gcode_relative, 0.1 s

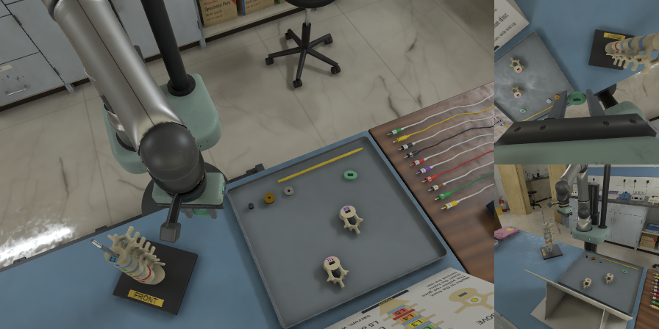R 454 85 280, -1 1 -100, -43 -91 0, 36. Base. Camera 732 114 904, -47 12 -87, 37 92 -7

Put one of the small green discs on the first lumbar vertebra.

G91 G1 X1.6 Y-18.4 Z14.9 A0.2 B-0.2 C-1.6 S0.2
